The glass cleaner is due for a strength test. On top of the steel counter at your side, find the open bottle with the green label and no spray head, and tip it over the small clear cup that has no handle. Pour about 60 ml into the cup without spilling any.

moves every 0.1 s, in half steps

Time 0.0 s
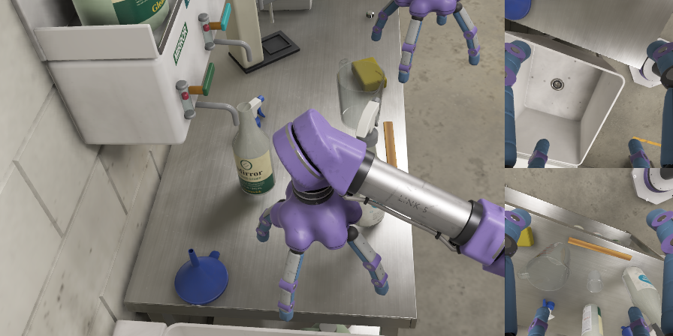C547 R566703510500600500447500415195t500390679i609500679m500609679r391500679 L501710381500600500553500585195t500610679i610500679m500390679r390500679

Rt500501500i499500500m500499500r501500500
R496502501497500503500t500512500i488500500m500488500r512500500
R487506502494498509500
R477510503489496517500t500510500i489500500m500489500r511500500
R469514503486494523500t500506499i497500499m500497499r503500499
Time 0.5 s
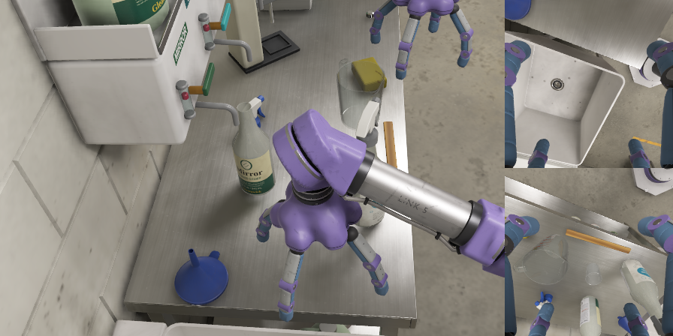C547 R563705510491599494450490414174t500403679i596500679m500596679r404500679 L501710381500600500553500585195t500610679i610500679m500390679r390500679

R460516500485492527500t500505500i496500500m500496500r504500500
R453518499483492531500t500502500i501500500m500501500r499500500
R452518498485494530500t500500501i489500501m500489501r511500501
R455516495486496526500t500501500i497500500m500497500r503500500
R458514495488496521500t500505501i489500501m500489501r511500501
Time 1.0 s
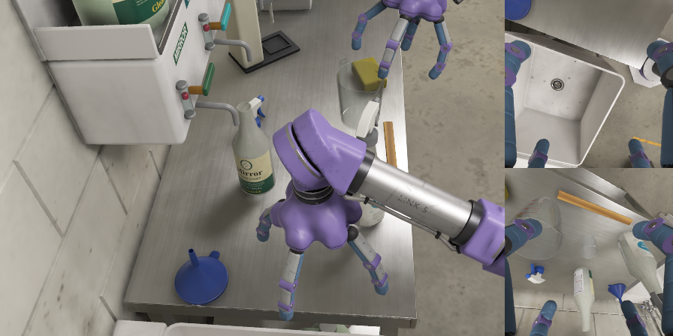C547 R550709509468593480460467414163t500407679i590500680m500590680r410500680 L501710381500600500553500585195t500610679i610500679m500390679r390500679

R456514493489496523500t500516501i480500501m500480501r520500501
R449516492488496524500t500502500i497500500m500497500r503500500
R442518488488494527500t500496499i508500499m500509499r492500499
R432520487488494527500
R425522483488496527500i509500499m500509499r491500499
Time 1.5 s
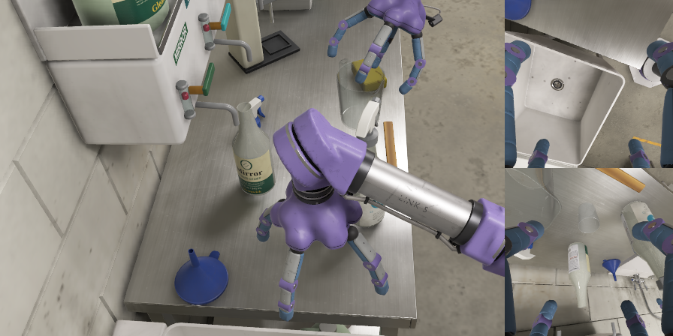C547 R535713506450580467474450417163t500408679i590500679m500591680r410500679 L501710381500600500553500585195t500610679i610500679m500390679r390500679

R418526478486496528500m500503499
R415528476488496530500
R409534473489498528500
R408538471489500526500
R408540471490500524500
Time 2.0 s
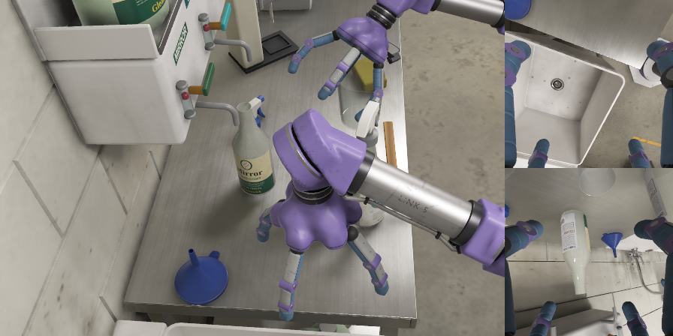C547 R511721498434561457491436423164t500408679i592500679m500592679r408500679 L501710381500600500553500585195t500610679i610500679m500390679r390500679

R408544471493500521500
R413544471495502517500
R419544471496502516500
R435540478497502511500
R452532484499504510500
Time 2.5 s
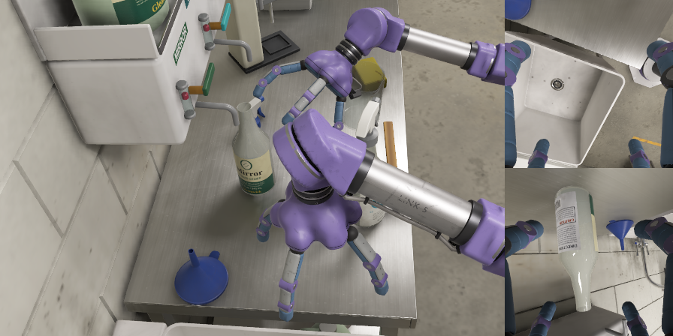C547 R489731490427550453501432427164t500408679i592500679m500592679r408500679 L501710381500600500553500585195t500610679i610500679m500390679r390500679

R472520492
hold
hold
hold
hold
hold
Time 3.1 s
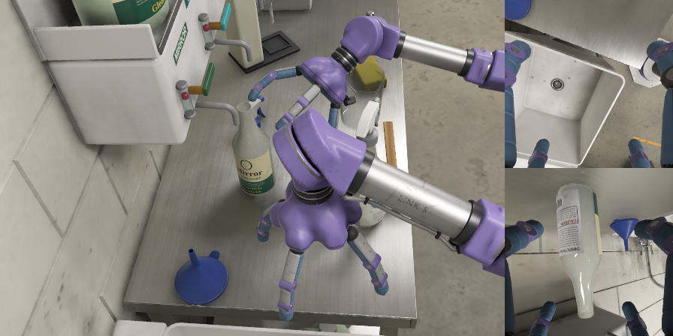C547 R487733489425548455501432426164t500408679i592500679m500592679r408500679 L501710381500600500553500585195t500610679i610500679m500390679r390500679

hold
R500500503
hold
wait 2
R484508502501500501500
R469518500503500503500
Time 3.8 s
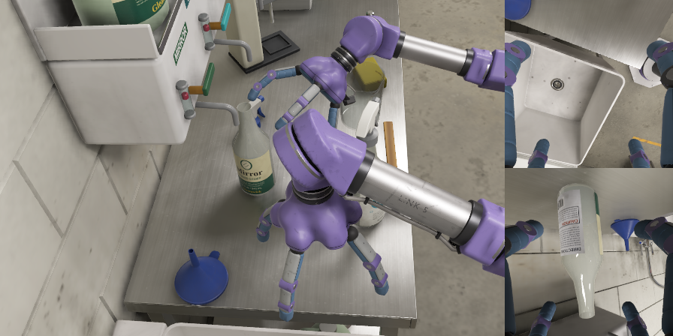C547 R486733490425548455501433426164t500408679i592500679m500592679r408500679 L501710381500600500553500585195t500610679i610500679m500390679r390500679

R455530489
R447538477500498503500
R439544468501500507500
R435548467503504511500t500508500i495500500m500494500r505500500
R436546471502508513500t500514500i489500500m500488500r511500500
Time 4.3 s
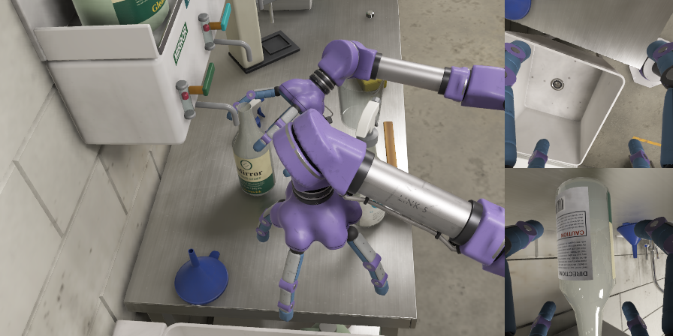C547 R473742485423545455505433426164t500408679i592500679m500592679r408500679 L501710381500600500553500585195t500610679i610500679m500390679r390500679

R443542478503510511500i489500500m500488500r511500500
R453534482503508508500i489500500m500488500r511500500
R464526485501506504500i491500500m500495500r509500500
R472520486t500502500i496500500m500495500r504500500
R479514488501502501500t500504500i496500500m500496500r504500500
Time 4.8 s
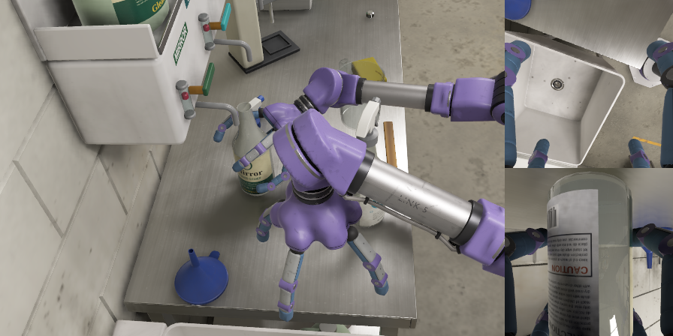C547 R459752479418540459506435425136t500422679i576500679m500577679r424500679 L501710381500600500553500585195t500610679i610500679m500390679r390500679

R489506492t500499500i492500500m500490500r508500500
Rt500501500i498500500m500498500r502500500
Rt500504500i495500500m500495500r505500500
Rt500513499i488500499m500488499r512500499
Rt500505500i495500500m500495500r505500500
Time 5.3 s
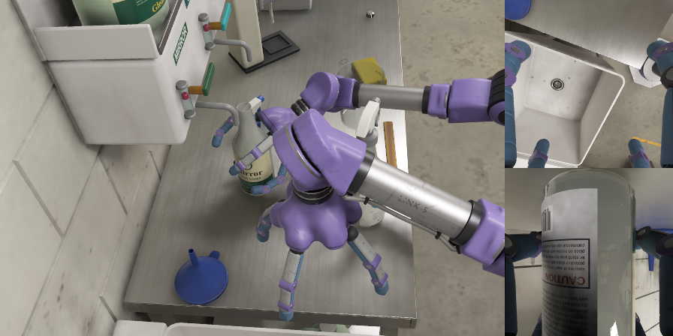C547 R458753478417540460506435424121t500428679i569500679m500569679r431500679 L501710381500600500553500585195t500610679i610500679m500390679r390500679

Rt500505500i495500500m500495500r505500500 L500504506504500499500
Rt500505500i495500500m500496500r505500500 L500508511510498498500
Rt500505500i495500500m500495500r505500500 L499512516516496496500
Rt500500499i495500500m500495500r505500500 L500516520518496496500
R500500500t500498500i501500500m500495500r505500500 L502520524523496494500
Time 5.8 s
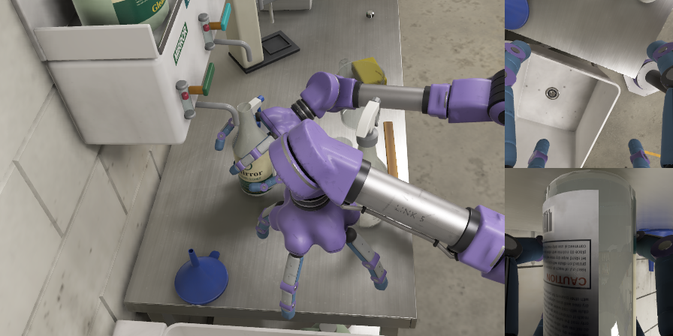C547 R458753478417540460506435424106t500434679i562500679m500560679r440500679 L501712385503599510551490586195t500610679i610500679m500390679r390500679

Ri501500500m500496500r505500500 L500522528524496493500
Rm500496500r505500500 L499522527525496491500
Rm500496500r505500500 L500520528527494493500
Rm500496500r505500500 L502522530528494491500
Rm500496500r505500500 L502522530527494493500
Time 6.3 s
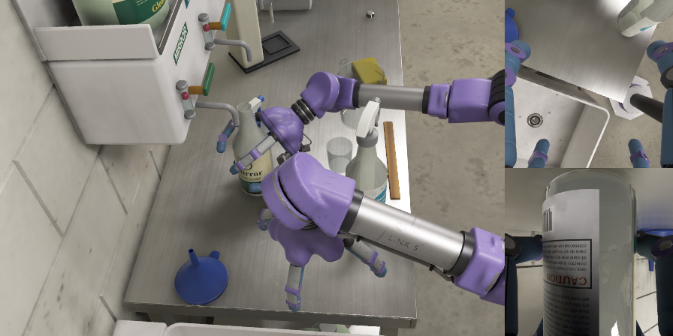C547 R458753478417540460506435424102t500433679i563500679m500554679r447500679 L501717393509594533545466583195t500610679i610500679m500390679r390500679

Rm500496500r505500500 L503522528527494493500
Rm500496500r505500500 L503520528527494493500
Rm500496500r505500500 L503520528525496491500
Rm500496500r505500500 L503520528527496490500
Rm500496500r505500500 L503520528527494490500
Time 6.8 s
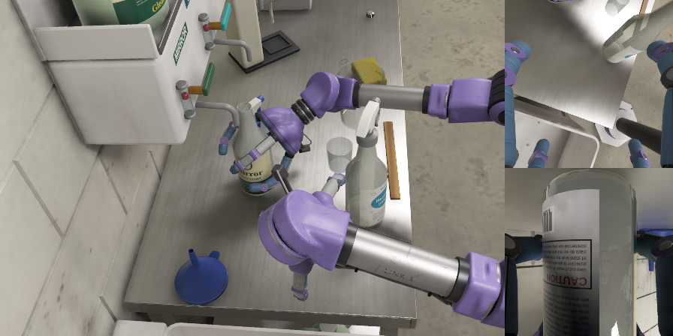C547 R458753478417540460506435424097t500433679i563500679m500549678r454500679 L502722402514582555538444574195t500610679i610500679m500390679r390500679

Rm500496500r505500500 L502520527525492491500
Rm500501500r505500500 L503518528527494493500
Rr505500500 L506520528527494493500
Rr505500500 L505520527525492491500
Rr505500500 L506520528525492491500
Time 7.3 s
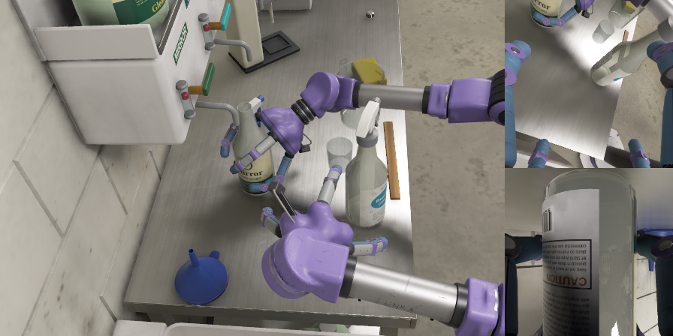C547 R458753478417540460506435424096t500433679i563500679m500548678r461500679 L504727410516566573528426561195t500610679i610500679m500390679r390500679

Rr505500500 L506518528525494491500
Rr505500500 L506520528525494491500
Rr505500500 L506518528527492490500
Rr502500500 L507518527527492490500
Rt500508499i488500498m500490497r510500495 L507518527525492491500
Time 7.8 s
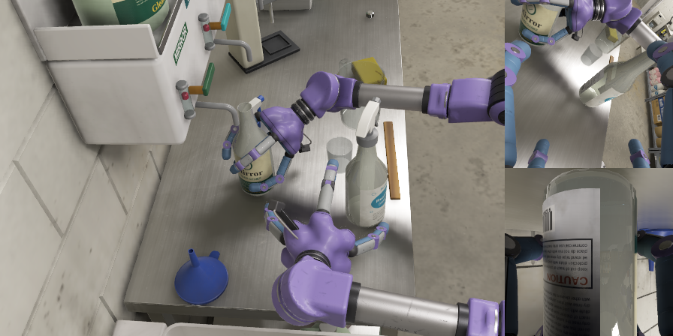C547 R458753478417540460506435424096t500433679i563500679m500549679r467500679 L505731417516547587519412545195t500610679i610500679m500390679r390500679

Rt500517497i476500495m500479493r520500490 L509518528524492493500
Rt500522495i468500491m500471489r527500485 L507516527523492491500
Ri470498491m500479491r521499489 L506512523520492491500
Rt500514497i470497491m500490497r515498494 L506510517516494496500
Ri474496492m499496500r512499496 L506510514511496497500
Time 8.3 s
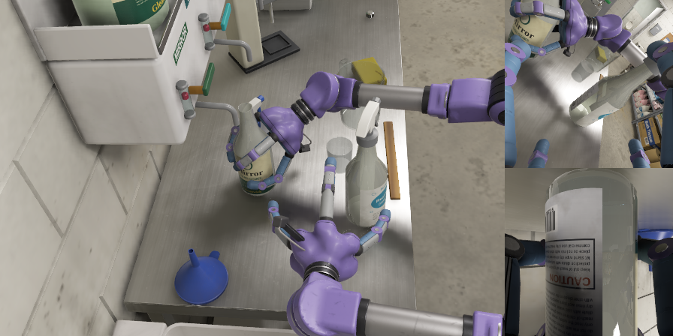C547 R458753478418540460505435424064t500444676i554503677m501528671r479500672 L507734425512527595509404526195t500610679i610500679m500390679r390500679

Ri475495492
Rm500495499r513499494 L501502501501498499500
Rm500494498
hold
R500498500
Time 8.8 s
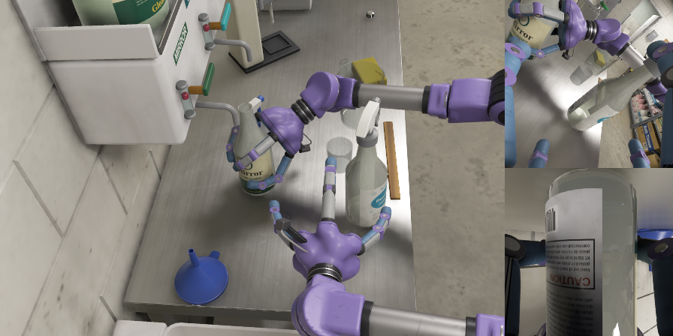C547 R458753478418540460505435424065t500444677i554502677m501529672r478500673 L508735426511524596507403524195t500610679i610500679m500390679r390500679

R504486501499500499500i475494492r512498495
R510470501497498497500
R527454504491496492500
R547448507486492486500i475493492m499496499r511499496
R568448510481490479500
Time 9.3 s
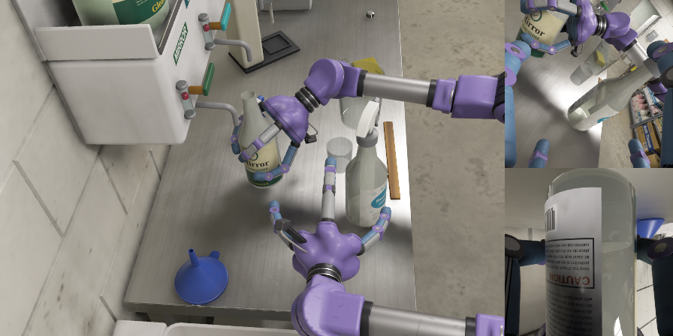C547 R464745479421542455503430429064t500444677i554501677m501528672r479500673 L508735426511524596507403524195t500610679i610500679m500390679r390500679

R581448509478490473500
R589450509480490469500
R593452510480492466500
R598458512481494465500t500513497i474493491m499497499r511498495
R599468510483494466500
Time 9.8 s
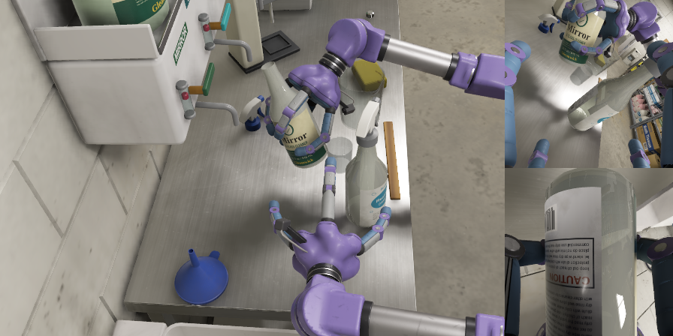C547 R488733481437552443486420442064t500444677i554501677m501528672r478500674 L508735426511524596507403524195t500610679i610500679m500390679r390500679

R599482510485496466500
R601496509488496463500
R602510507488496461500i474492491r510499496
R601522509488496461500
R599532504490496462500
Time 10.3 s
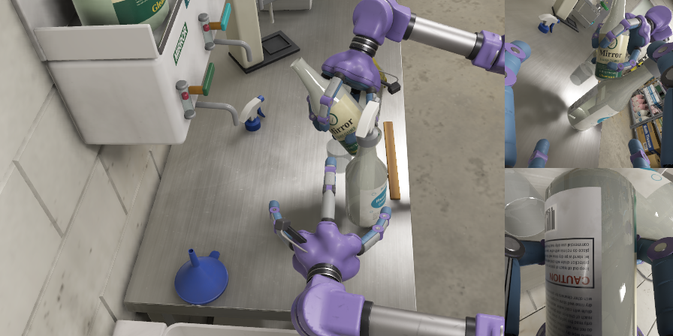C547 R515734482456562435461422451064t500444677i554501677m501528672r478499674 L508735426511524596507403524195t500610679i610500679m500390679r390500679

R596540496492496462500
R593548485492496462500i473491490m498498499r509499496
R589554475491498463500
R583558466491498463500
R580558461491498463500t500514496i473490490m499498500
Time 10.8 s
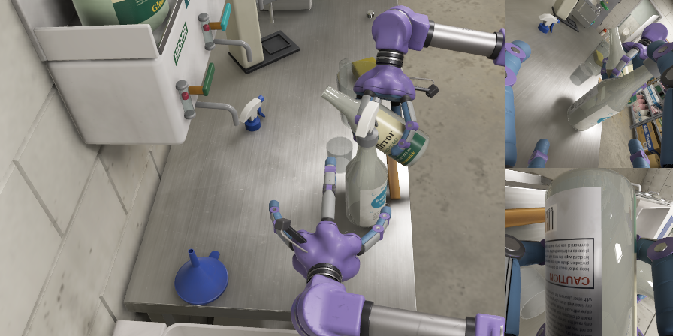C547 R537746478476568431441433455064t500444677i554501677m500528672r478499674 L508735426511524596507403524195t500610679i610500679m500390679r390500679

R572556458490498465500
R562548462490500465500
R542534474491500472500
R522518486493498479500r508499497
R510506493496498487500
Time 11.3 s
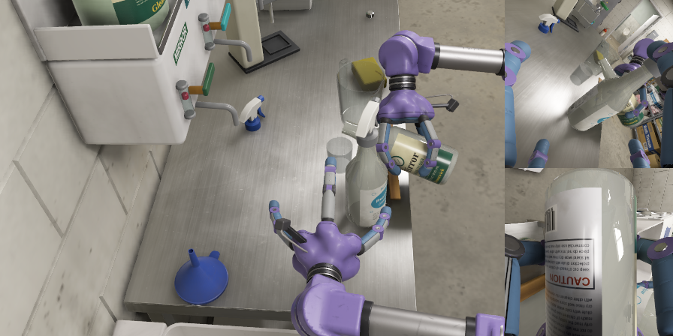C547 R553759469495565424424449461065t500445676i553501677m500529672r478499674 L508735426511524596507403524195t500610679i610500679m500390679r390500679

hold
hold
R501500501
R501500501500500497500
R504502501497500492500
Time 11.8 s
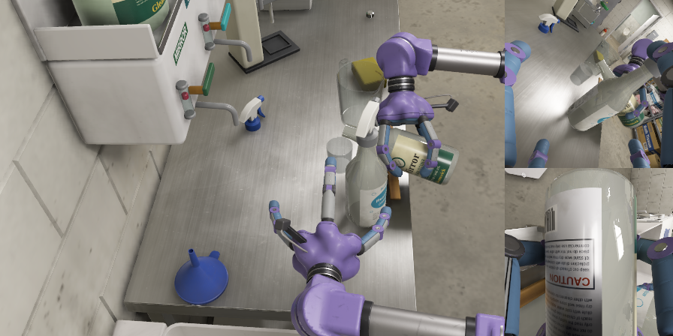C547 R554759469497565424423450461065t500445676i553501677m500529673r478500674 L508735426511524596507403524195t500610679i610500679m500390679r390500679

R507504501496500484500
R507504501494500483500
R504502501494500483500i473489490m499498500r508498498
R503500500496500484500
R501496499496500487500t500517497i471499492m500485494r523501489
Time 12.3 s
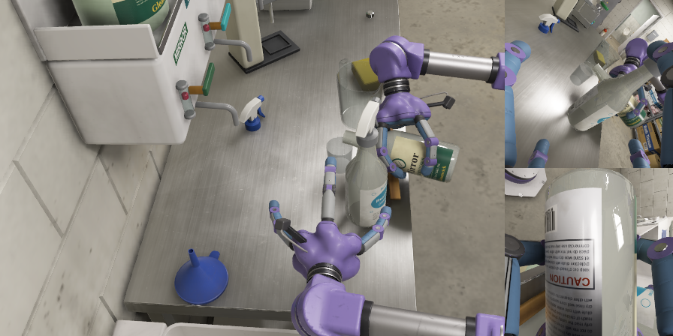C547 R555760469506560420416459463065t500445676i553501677m500529673r477499675 L508735426511525596507403524195t500610679i610500679m500390679r390500679

R501494499497500489500
R501492499497500492500
R501492499497500492500t500518496i470498490m499487495r521501489
R500492500
R500494500499498496500
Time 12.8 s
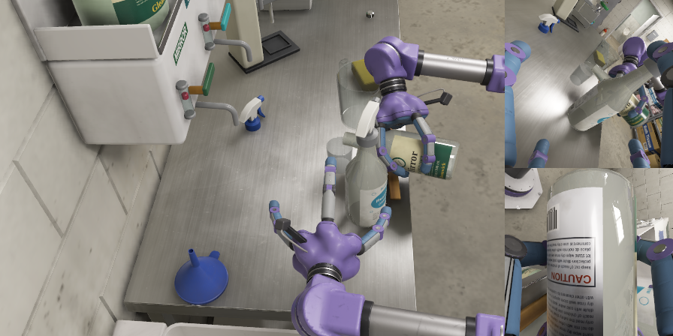C547 R556758468510557418413465465061t500446677i553503678m501526672r480500673 L508735426511524596507403524195t500610679i610500679m500390679r390500679

R500494500
R500496500500500497500
hold
R501498501
R500496500
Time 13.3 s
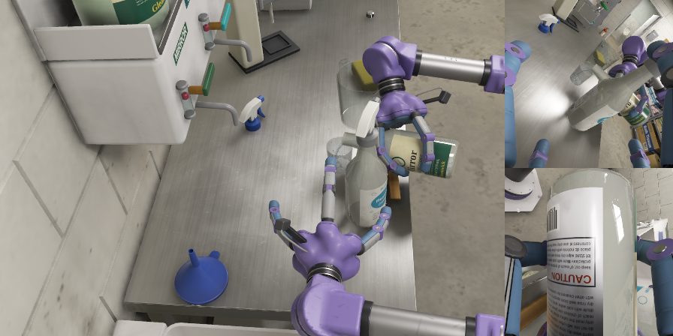C547 R556758468511556418413466465060t500446677i553503678m501526672r480500673 L508735426511524596507403524195t500610679i610500679m500390679r390500679

hold
hold
hold
hold
hold
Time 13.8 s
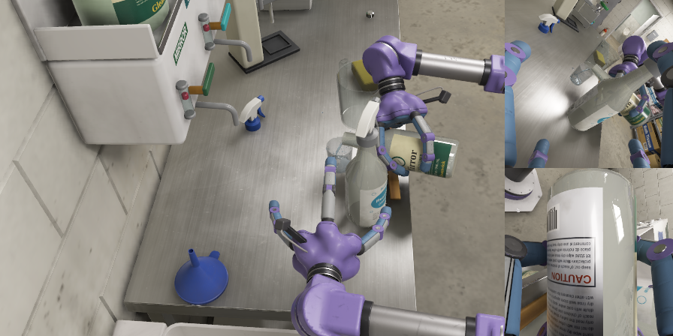C547 R556757468511556418413466465060t500446677i553503678m501526672r480500673 L508735426511524596507403524195t500610679i610500679m500390679r390500679

hold
hold
hold
hold
hold
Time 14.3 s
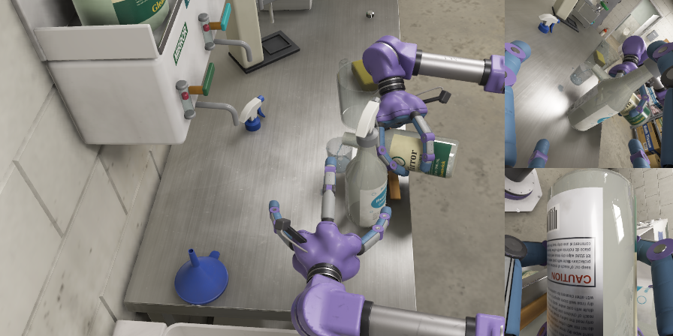C547 R556757468511556418413466465060t500446677i553503678m501526672r480500673 L508735426511524596507403524195t500610679i610500679m500390679r390500679

hold
hold
hold
hold
R500498500
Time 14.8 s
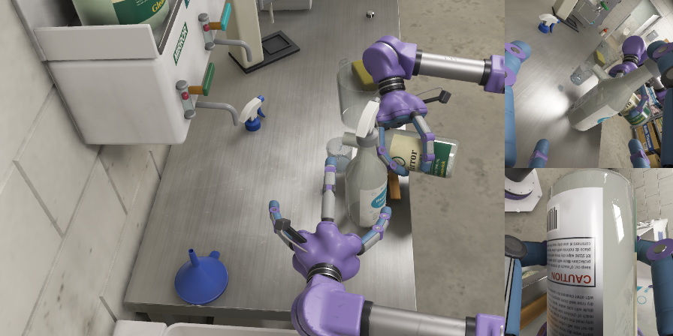C547 R556757468511556418413466465060t500446677i553503678m501526672r480500673 L508735426511524596507403524195t500610679i610500679m500390679r390500679

hold
R500496500500500497500
hold
R500498500500500500500
hold
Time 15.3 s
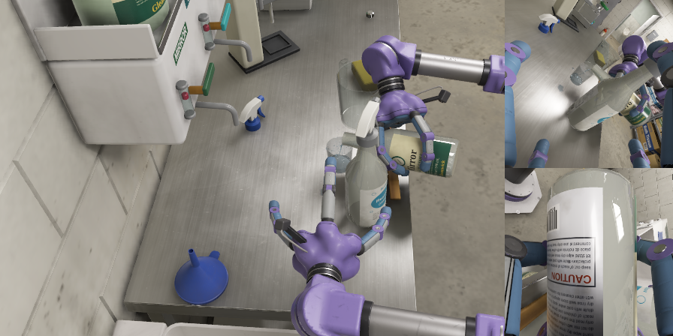C547 R556757468512556418413467465060t500446677i553503678m501526672r480500673 L508735426511524596507403524195t500610679i610500679m500390679r390500679

hold
hold
hold
hold
hold
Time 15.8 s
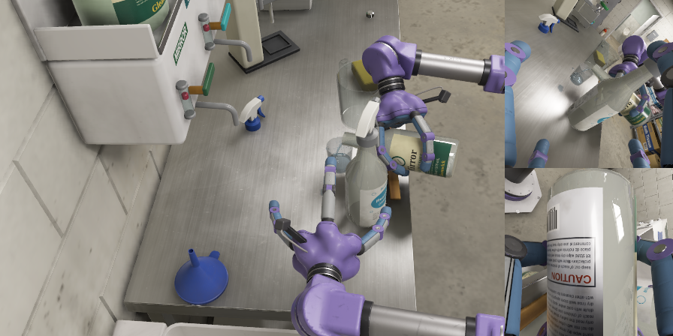C547 R556757468512556418413467465060t500446677i553503678m501526672r480500673 L508735426511524596507403524195t500610679i610500679m500390679r390500679

hold
hold
hold
hold
R500498500
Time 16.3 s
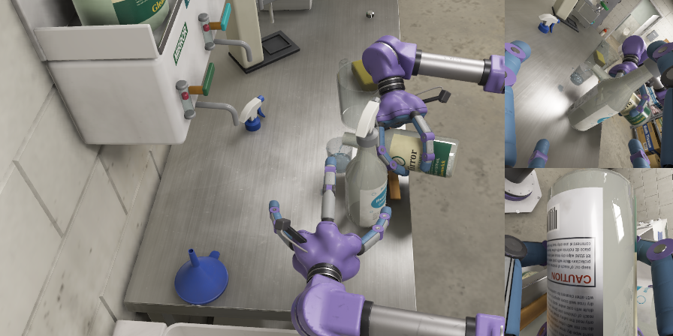C547 R556757468512556418413467465060t500446677i553503678m501526672r480500673 L508735426511524596507403524195t500610679i610500679m500390679r390500679

hold
R500496500500500497500
hold
hold
hold
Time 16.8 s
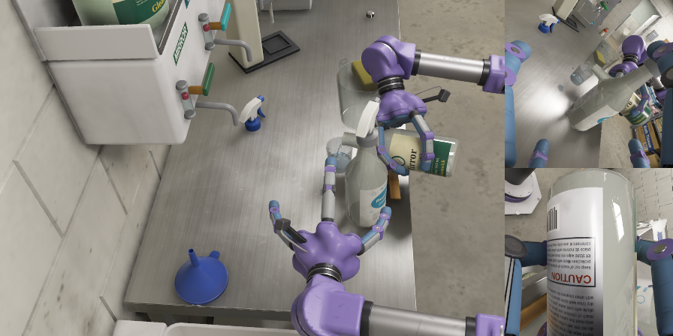C547 R556757468512556418412467465060t500446677i553503678m501526672r480500673 L508735426511524596507403524195t500610679i610500679m500390679r390500679

hold
R500498500
hold
hold
hold
